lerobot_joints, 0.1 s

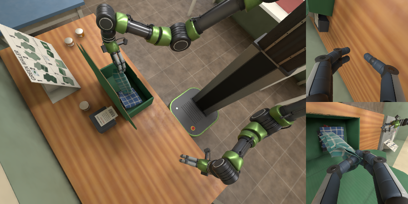R joints 32 35 78 9 -110 -119, 598 -415 284, 8 72 -69, -8 70 71, 0, tips 0 -6 147, 12 5 148, -12 6 148. L joints 1 9 93 2 -101 -56, 579 148 132, 38 -55 -75, -43 61 -67, 33, tips 0 25 145, 12 -25 147, -12 -25 147. Torso joints 715. Base. Camera 765 -51 934, -28 -19 -94, -79 60 12
{"right_j1.pos": 31.7, "right_j2.pos": 35.1, "right_j3.pos": 77.9, "right_j4.pos": 9.0, "right_j5.pos": -109.9, "right_j6.pos": -118.6, "right_grip.pos": 0, "right_thumb_x.pos": 0.0, "right_thumb_y.pos": -5.8, "right_thumb_z.pos": 146.9, "right_index_x.pos": 11.5, "right_index_y.pos": 4.6, "right_index_z.pos": 147.5, "right_middle_x.pos": -11.5, "right_middle_y.pos": 5.8, "right_middle_z.pos": 148.2, "left_j1.pos": 1.0, "left_j2.pos": 9.4, "left_j3.pos": 92.5, "left_j4.pos": 1.6, "left_j5.pos": -100.8, "left_j6.pos": -55.7, "left_grip.pos": 26, "left_thumb_x.pos": 0.0, "left_thumb_y.pos": 25.3, "left_thumb_z.pos": 145.5, "left_index_x.pos": 11.5, "left_index_y.pos": -24.7, "left_index_z.pos": 146.8, "left_middle_x.pos": -11.5, "left_middle_y.pos": -24.6, "left_middle_z.pos": 146.7, "t1.pos": 715.0, "forward.pos": 0.0, "left.pos": 0.0, "turn_left.pos": 0.0}

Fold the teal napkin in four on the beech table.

{"right_j1.pos": 28.1, "right_j2.pos": 32.2, "right_j3.pos": 81.6, "right_j4.pos": 8.5, "right_j5.pos": -111.2, "right_j6.pos": -115.0, "right_grip.pos": 0, "right_thumb_x.pos": 0.0, "right_thumb_y.pos": 6.9, "right_thumb_z.pos": 141.0, "right_index_x.pos": 11.5, "right_index_y.pos": -5.2, "right_index_z.pos": 143.3, "right_middle_x.pos": -11.5, "right_middle_y.pos": -4.5, "right_middle_z.pos": 143.8, "left_j1.pos": 1.0, "left_j2.pos": 9.4, "left_j3.pos": 92.5, "left_j4.pos": 1.7, "left_j5.pos": -100.7, "left_j6.pos": -55.7, "left_grip.pos": 26, "left_thumb_x.pos": 0.0, "left_thumb_y.pos": 25.1, "left_thumb_z.pos": 145.4, "left_index_x.pos": 11.5, "left_index_y.pos": -24.2, "left_index_z.pos": 146.8, "left_middle_x.pos": -11.5, "left_middle_y.pos": -24.1, "left_middle_z.pos": 146.6, "t1.pos": 715.0, "forward.pos": 0.0, "left.pos": 0.0, "turn_left.pos": 0.0}
